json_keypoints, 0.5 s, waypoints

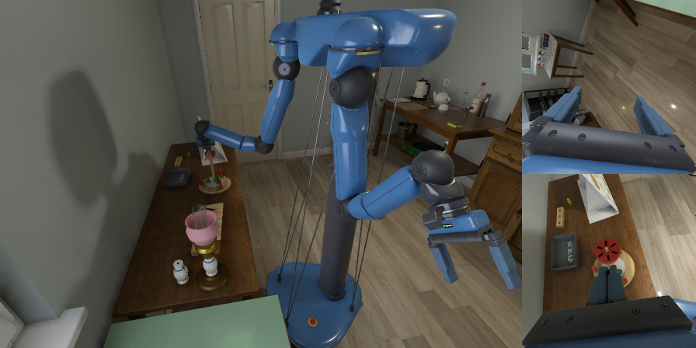R 411 -567 1061, -13 -62 -78, -98 20 0, 7. L 68 648 1229, -2 68 -73, 17 -72 -67, 94. Base. Camera 551 825 1668, -27 -82 -50, -94 33 -5
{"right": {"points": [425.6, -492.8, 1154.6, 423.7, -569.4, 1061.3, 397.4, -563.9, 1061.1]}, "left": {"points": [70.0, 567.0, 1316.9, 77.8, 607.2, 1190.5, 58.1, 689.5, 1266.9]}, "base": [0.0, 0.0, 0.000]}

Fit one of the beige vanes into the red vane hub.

{"right": {"points": [418.9, -531.7, 1147.1, 413.7, -607.6, 1053.8, 394.1, -603.5, 1053.7]}, "left": {"points": [70.0, 567.1, 1316.8, 77.8, 607.3, 1190.4, 58.1, 689.6, 1266.8]}, "base": [0.0, -0.2, 0.000]}
